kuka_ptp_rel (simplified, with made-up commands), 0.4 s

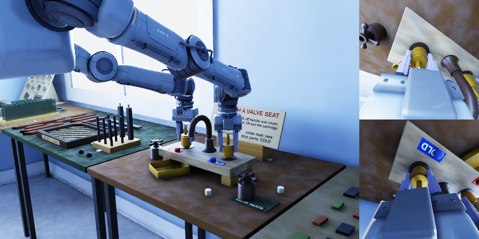R joints 61 -2 -25 16 -55 -65 -153, 644 -125 107, 0 0 -100, -64 77 0, 41. L joints 53 -18 -3 25 39 -77 -2, 645 85 107, 0 0 -100, 34 -94 0, 41. Torso joints 602. Base. Camera -304 -852 496, 68 70 -23, 71 -70 -4

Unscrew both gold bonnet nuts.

R: GRIP(55.0)
L: PTP_REL {A1 0.04, A2 0.00, A3 0.00, A4 -0.03, A5 -0.09, A6 0.00, A7 0.10}
L: GRIP(52.2)
